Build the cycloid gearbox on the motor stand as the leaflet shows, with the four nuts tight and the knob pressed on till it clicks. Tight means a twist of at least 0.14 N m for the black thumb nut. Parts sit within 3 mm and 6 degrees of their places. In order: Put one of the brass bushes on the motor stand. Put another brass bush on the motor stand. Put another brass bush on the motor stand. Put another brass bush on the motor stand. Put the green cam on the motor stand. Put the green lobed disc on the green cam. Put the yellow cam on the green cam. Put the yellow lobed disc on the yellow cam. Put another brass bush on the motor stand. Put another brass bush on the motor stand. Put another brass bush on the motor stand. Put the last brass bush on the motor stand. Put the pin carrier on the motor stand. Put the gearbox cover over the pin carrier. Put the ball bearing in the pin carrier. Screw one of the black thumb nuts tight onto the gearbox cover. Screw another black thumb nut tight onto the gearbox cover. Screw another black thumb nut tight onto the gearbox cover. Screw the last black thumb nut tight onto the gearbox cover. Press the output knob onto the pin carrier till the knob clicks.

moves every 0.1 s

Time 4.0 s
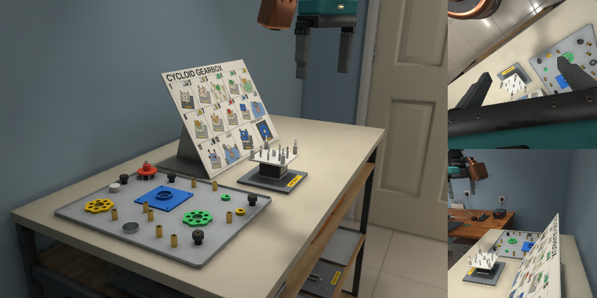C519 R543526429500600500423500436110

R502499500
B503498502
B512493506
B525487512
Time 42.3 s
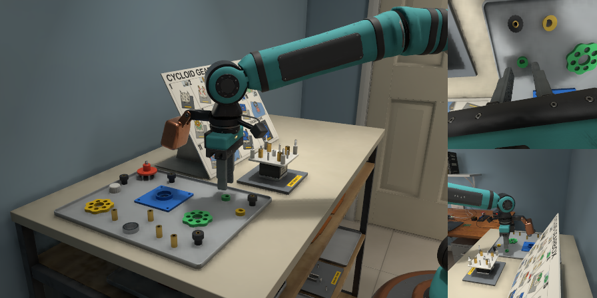C519 R498591451500600500465500406031

R502514500500492500500
R502520500500493500500
R502520500
R502516500
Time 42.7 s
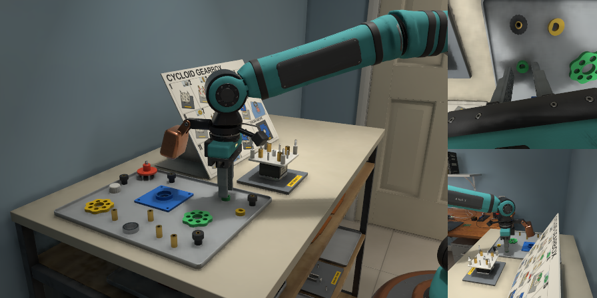C519 R499597451501600500472501404031

hold
R501503500
hold
R501499500500499500469
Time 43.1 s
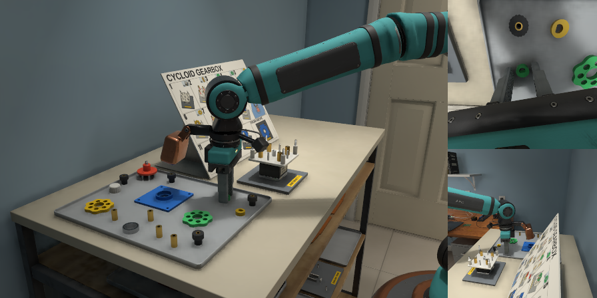C519 R499599451501600500473501404031

hold
hold
hold
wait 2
R501489500500502500500
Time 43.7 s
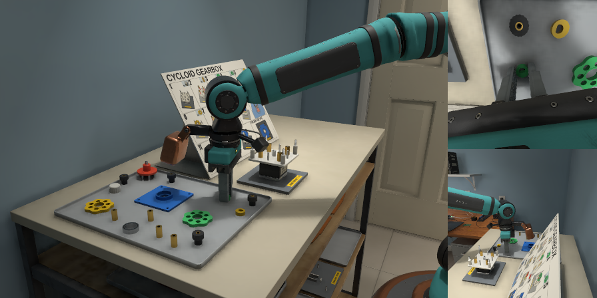C519 R499599451501600500474501404020

R501477500500506500500
R501464500500517501500
R501455500500528501500
R502450501500536500500
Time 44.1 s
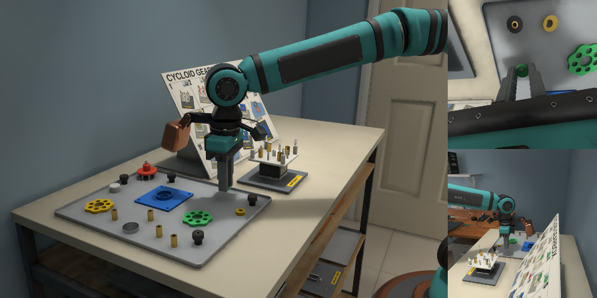C519 R498592451500600500464501407020

R503447502500540500500
R508450507500542500500
R516455514500543500500
R524465524500544500500
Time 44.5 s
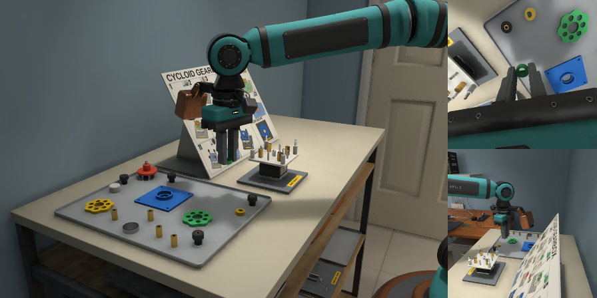C519 R500575453500600500425500434020

R531476531500544500500
R535485535500543500500
R538492537500543499500
R539494538500543499500
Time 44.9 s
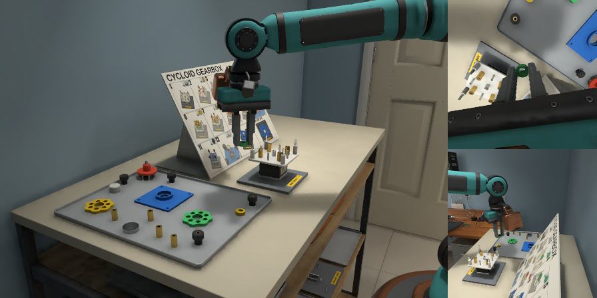C519 R508570461500600500404500471020

R539496538500543499500
R539497538501543500500
R538499537501542500500
R534502533501538500500
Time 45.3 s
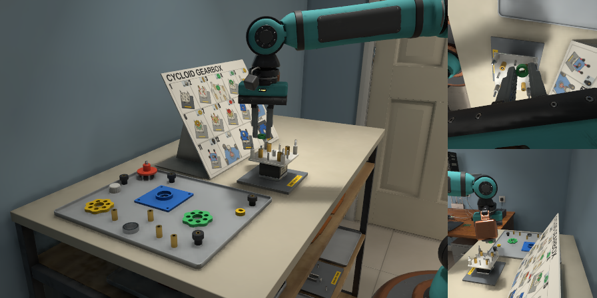C519 R522569474500600499403500523020

R528506528500531499500
R520508519500520499500
R512508512500511500500
R507505506
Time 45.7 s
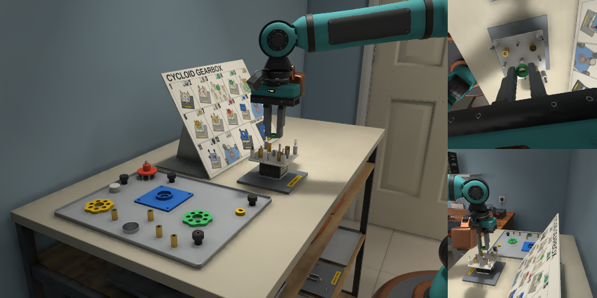C519 R529571481500600499412501548020

hold
hold
hold
R502508499
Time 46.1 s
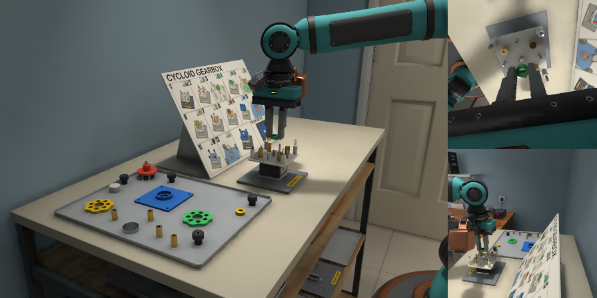C519 R529572482500600500413500550020

R502517499500499500500
R502522499
R501521500
R501516500
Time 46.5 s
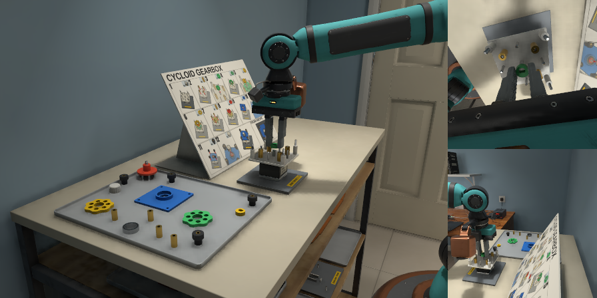C519 R529579482500600500413500549020

R501512500
R502509500
R501508500
R501507500
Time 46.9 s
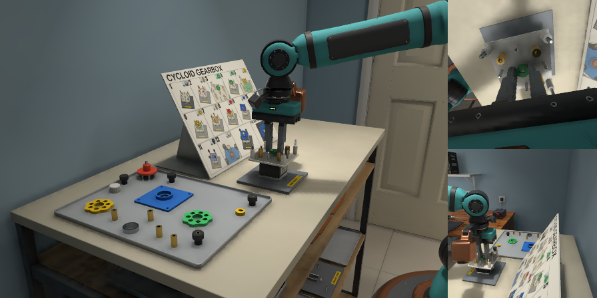C519 R529582482500600500413500549020

R501506500
R502504500
hold
hold
hold
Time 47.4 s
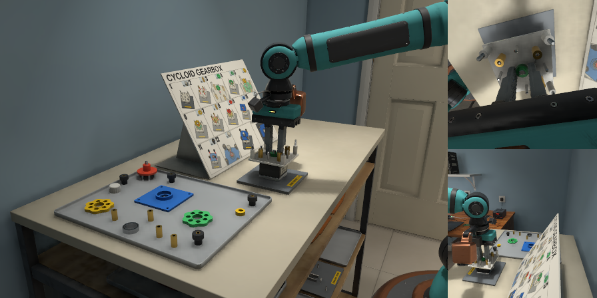C519 R529584482500600500413500549020

R501499500500500500514
R501499500500500500505
hold
hold
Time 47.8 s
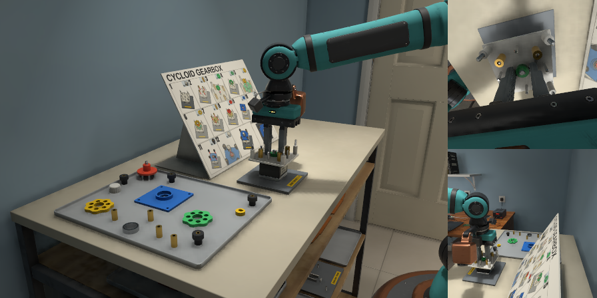C519 R529584482500600500413500549025

R501493500
R502484500
R499471497
R496458493500499500500
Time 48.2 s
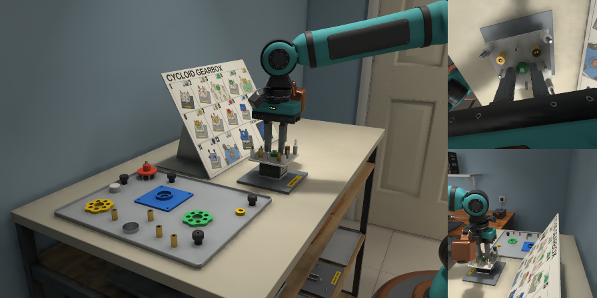C519 R529580482500600500413500549025

R486456482500497500503
R475465469500496500500
R465479457500495500507
R459491449500495500500
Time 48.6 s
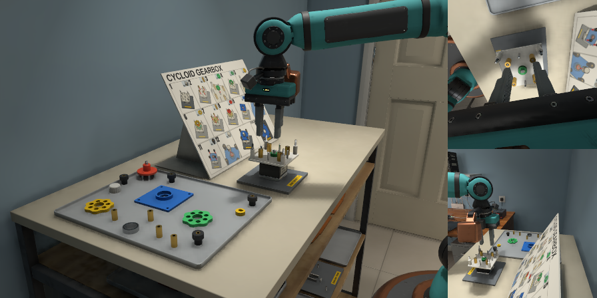C519 R524569476500600500411500546035

R457500446500494500507
R457507446499494500500
R457512446499494500507
R457518447499494500500
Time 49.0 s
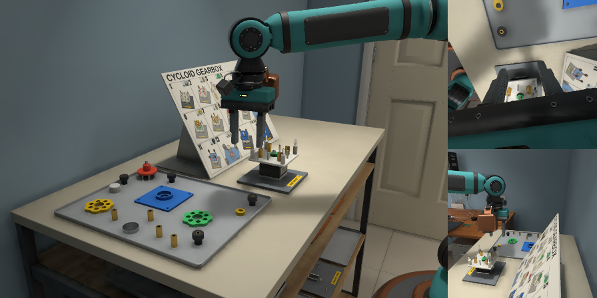C519 R509570458500600500408500540049

R458522448499494500506
R459526449499495501500
R461528451499495501507
R462531452499495501500
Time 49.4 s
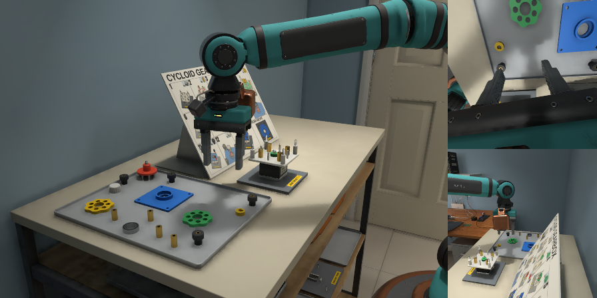C519 R497576444501600500406501535062

R467532458500495500507
R474531467500495500500
R483527478500497500503
R491519488499498501500
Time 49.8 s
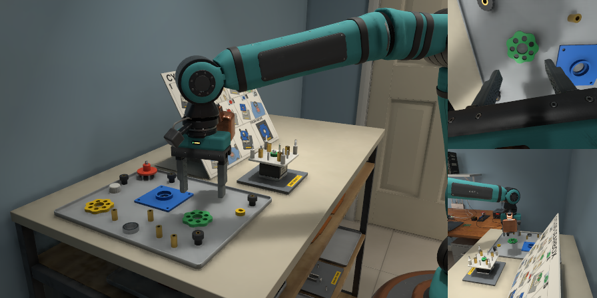C519 R487587431501600500405501530072

R497511494
R499505498
hold
R501500500
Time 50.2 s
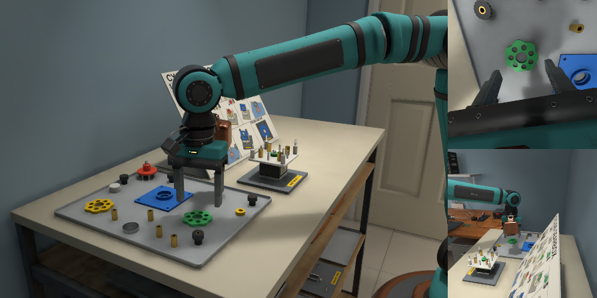C519 R485591429500600499404500529072

hold
hold
R501508500
R501517501
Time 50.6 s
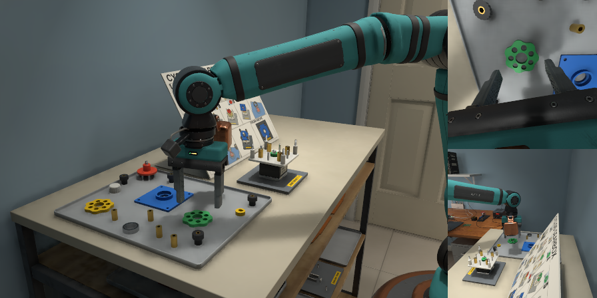C519 R485592429500600499404500529072

R501522501
R502520501
R502513500
R501508500
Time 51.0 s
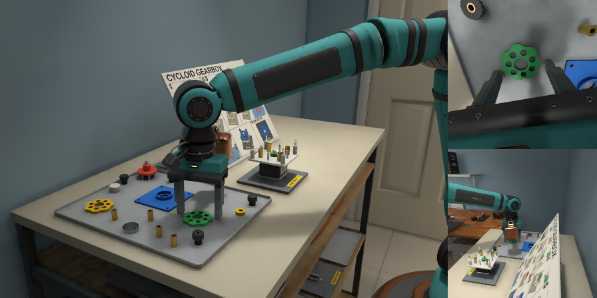C519 R485598429500600499404500529072

R501503500
hold
hold
R501498500500500500487
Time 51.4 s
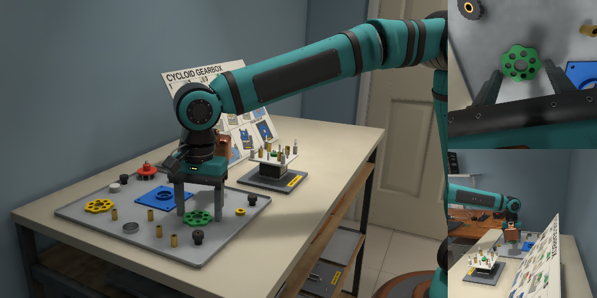C519 R485599429500600499404500529070

hold
hold
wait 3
R502487500
R504475503500501500500
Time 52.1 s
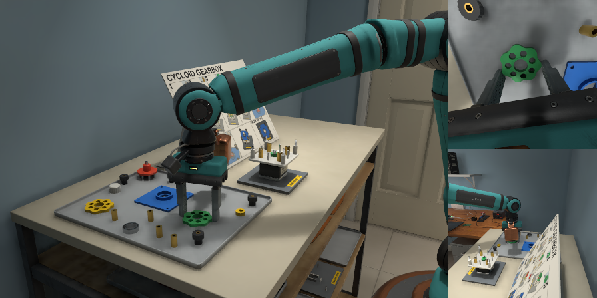C519 R485599429500600499404501529061

R512461512500503500500
R521454524500504500500
R531453536500505500500
R538455544500506500500
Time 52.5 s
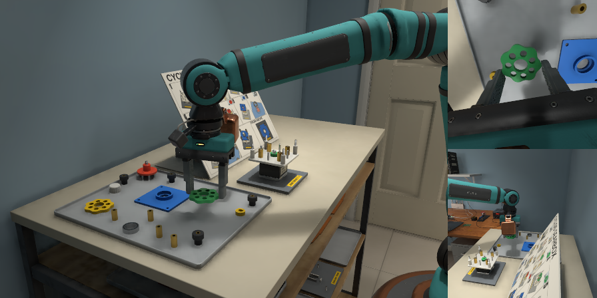C519 R490586435500600499405501532061

R542460550500506500500
R544463552500506500500
R546467554501506500500
R547470555501506500500
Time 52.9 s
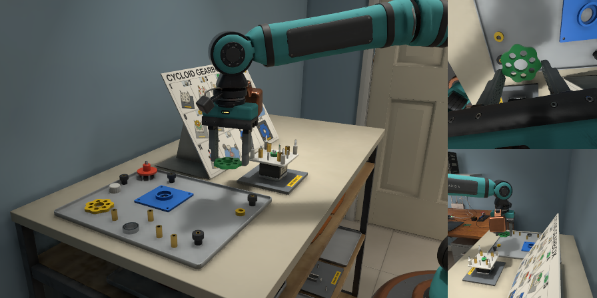C519 R502575451500600499408500539061

R548476556501506500500
R549482557501506500500
R550490558500506500500
R549496558500506500500
